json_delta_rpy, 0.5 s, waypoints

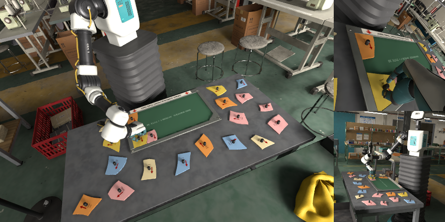R 368 -351 34, 0 3 -100, -19 98 3, 8, tips 15 31 125, 15 64 126, 6 44 66, -10 42 58, -22 41 53. Base. Camera 872 -585 737, -51 47 -72, 76 64 -13

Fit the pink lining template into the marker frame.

{"arm": {"position": {"x": 4.1, "y": -7.8, "z": 34.4}, "rotation": {"roll": 0.0, "pitch": 0.0, "yaw": -5.3}, "grip": 0.19, "thumb": {"thumb_x": 0.0, "thumb_y": -8.0, "thumb_z": -1.0}, "index": {"index_x": -0.3, "index_y": 7.4, "index_z": -0.5}, "middle": {"middle_x": 0.0, "middle_y": -0.2, "middle_z": 8.1}, "ring": {"ring_x": 0.0, "ring_y": -0.7, "ring_z": 5.6}, "little": {"little_x": -0.1, "little_y": -0.9, "little_z": 5.1}}}
